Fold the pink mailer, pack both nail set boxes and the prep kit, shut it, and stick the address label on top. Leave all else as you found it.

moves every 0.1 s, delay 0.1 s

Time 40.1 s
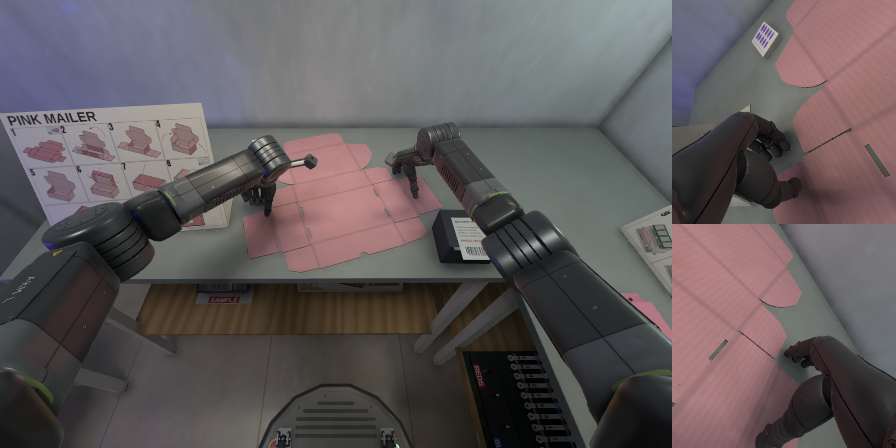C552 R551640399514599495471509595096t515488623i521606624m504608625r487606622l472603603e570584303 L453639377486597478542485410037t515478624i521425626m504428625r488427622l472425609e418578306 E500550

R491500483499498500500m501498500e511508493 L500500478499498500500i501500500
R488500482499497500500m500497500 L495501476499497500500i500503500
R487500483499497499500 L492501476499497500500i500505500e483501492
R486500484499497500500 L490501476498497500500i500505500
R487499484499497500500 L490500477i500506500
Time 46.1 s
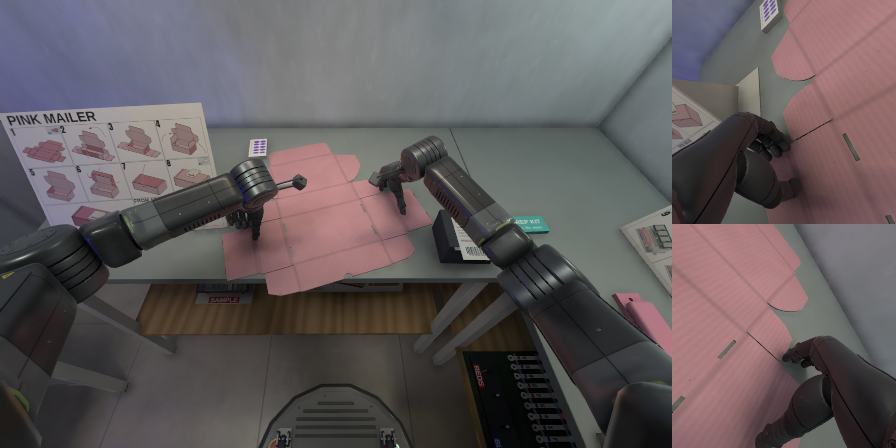C552 R540640384515599495465510593096t515488623i521598626m504606626r487606622l472603603e577593295 L447639358488596476548484414036t515478624i521427625m504428625r488427622l472425609e404580298 E500550

hold
Ri501501499
Ri501502499
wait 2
Ri501501500
Ri501500500
hold
Li500498500
Ri501499500
Ri501498501m501500500
Li501498500
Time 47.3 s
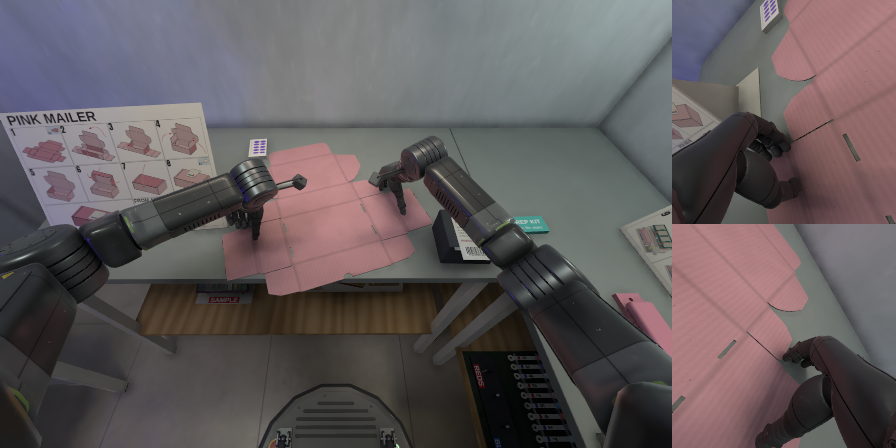C552 R540640384515599495465510593096t515488623i521599626m504606625r487606622l472603603e577593295 L447639358488596476548484414036t515478624i521428625m504428625r488427622l472425609e404580298 E500550

Ri501497501
Ri501498500
Rm499500500
hold
Ri501497501
Ri501496501
hold
Ri501497501
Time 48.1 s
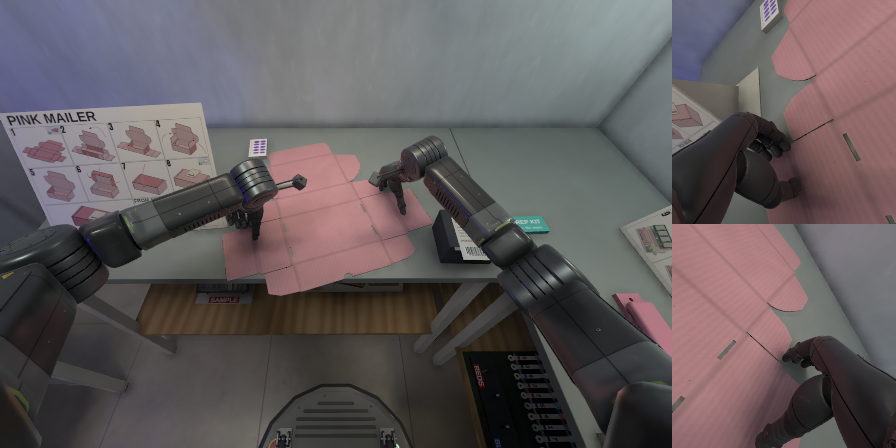C552 R540640384515599495465510593096t515488623i521597626m504606625r487606622l472603603e577593295 L447639358488596476548484414036t515478624i521428625m504428625r488427622l472425609e404580298 E500550

hold
hold
hold
Ri501498500
Ri501499500
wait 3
R492501500499502500500 L493500497500502500500i500499500
R484501501499504500500 L486500494500504500500
R483501497 L485500493500503500500
R490501491500501499500 L490499495500502500500
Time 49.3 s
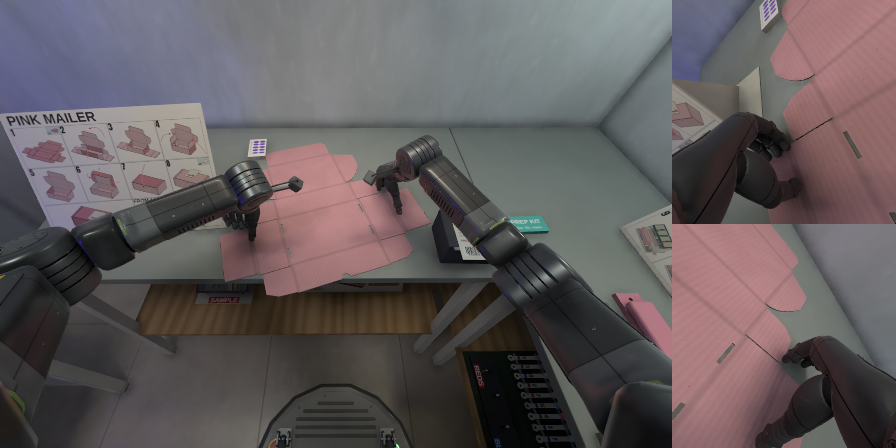C552 R536640385514599495468510594096t515488623i520596626m504606625r487606622l472603603e574593296 L444639357487596476545484412036t515478624i521427625m504428625r488427622l472425609e400580296 E500550

R496501482500502500500 L494499493500503500500
R501501474499504500500 L497499491500504500500
R504500471499504500500 L498499491500504500500
R506500472499505500500i502497501 L500499493500505500500i500500501
R506500473499506500500 L501500495500506500500i500501501
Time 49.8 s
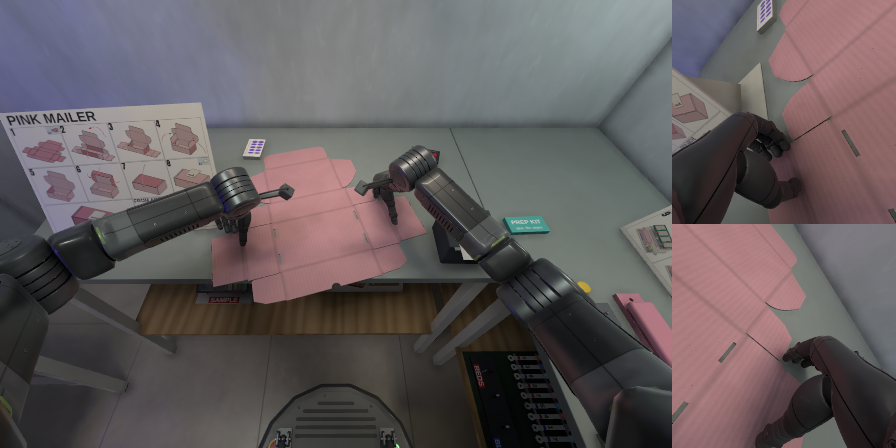C552 R534640375514599494473509596096t515488623i521598626m504606625r487606622l472603603e579598290 L441639353486596477540485410036t515478624i521427625m504428625r488427622l472425609e396579292 E500550

R506500473499506499500 L501500496500506500500
R505500473499506499500 L502500496499506500500
R505500473499506500500i500498500 L502500497499506500500i501502499
R505501475499506500500 L502500497500506500500e497496499
R505501475499506500500i500499500 L503500497500507500500
